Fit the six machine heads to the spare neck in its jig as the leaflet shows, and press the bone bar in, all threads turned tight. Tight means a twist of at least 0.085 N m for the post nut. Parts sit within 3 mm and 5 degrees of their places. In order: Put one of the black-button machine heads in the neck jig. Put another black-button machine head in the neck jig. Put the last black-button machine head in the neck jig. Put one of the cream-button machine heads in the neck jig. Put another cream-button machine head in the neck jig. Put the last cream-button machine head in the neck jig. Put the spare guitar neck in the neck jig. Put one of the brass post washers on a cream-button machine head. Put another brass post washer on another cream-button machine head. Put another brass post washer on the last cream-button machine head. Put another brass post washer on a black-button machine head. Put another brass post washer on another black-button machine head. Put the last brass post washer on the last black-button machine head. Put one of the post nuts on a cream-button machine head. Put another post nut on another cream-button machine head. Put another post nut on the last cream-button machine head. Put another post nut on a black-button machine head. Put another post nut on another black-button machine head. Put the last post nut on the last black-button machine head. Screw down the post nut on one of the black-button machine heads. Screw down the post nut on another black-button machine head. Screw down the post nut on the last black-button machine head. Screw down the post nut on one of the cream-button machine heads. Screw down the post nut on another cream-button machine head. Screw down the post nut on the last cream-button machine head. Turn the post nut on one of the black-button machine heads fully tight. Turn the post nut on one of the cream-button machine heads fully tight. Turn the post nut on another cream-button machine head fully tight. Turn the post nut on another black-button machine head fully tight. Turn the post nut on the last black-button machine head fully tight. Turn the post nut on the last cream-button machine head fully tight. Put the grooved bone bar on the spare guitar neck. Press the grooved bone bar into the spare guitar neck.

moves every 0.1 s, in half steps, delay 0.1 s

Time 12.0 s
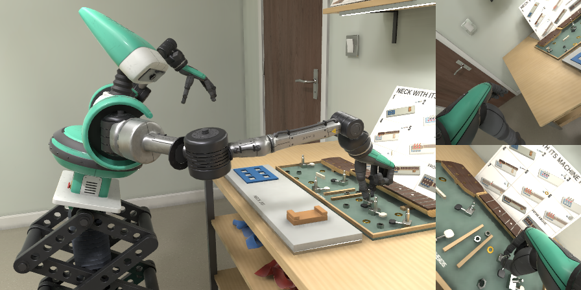C514 R598597491500600500587500549000t515535625i516556627m506544575r490540566l479539560e498557458 L484551632500600501404500473096t515512623i521394624m504394625r487393622l472396602e416548682

Rt501510496i502491496l500500497
Rt501511497m500500497r500500497
Rt502510497m500500497r500500497l501500497
R500496500m500500497r500500497
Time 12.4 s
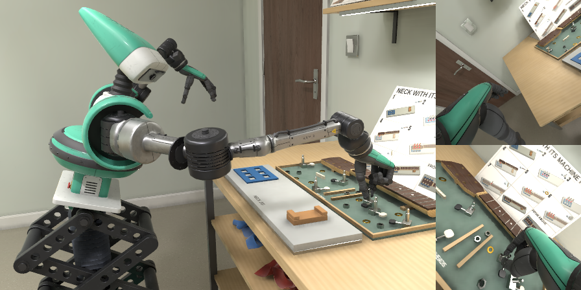C514 R598597491500600500587500549000t515536624i517555625m506544572r490540563l479539557e498557458 L484551632500600501404500473096t515512623i521394624m504394625r487393622l472396602e416548682

R500484500t502509497i501490497m500500497r500500497l501501498
R498468500m500500497r500500497l500500498
R494440503e500474500
R489420507m500500497r500501497l500500498
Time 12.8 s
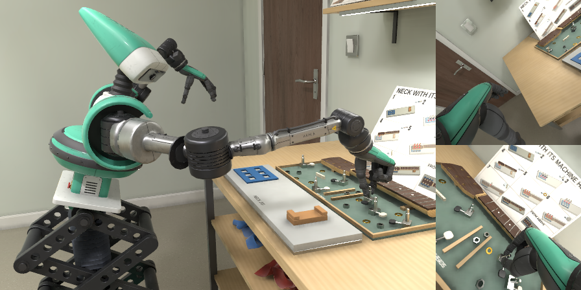C514 R599594491500600500587500549000t515536624i516555626m506544568r491540560l479540554e498556458 L484551632500600501404500473096t515512623i521394624m504394625r487393622l472396602e416548682

R468422520498504500500
R446444537494508501500m500500497l500501498
R420470554492512501500
R402486567490512501500m500501498r499501499l500501499
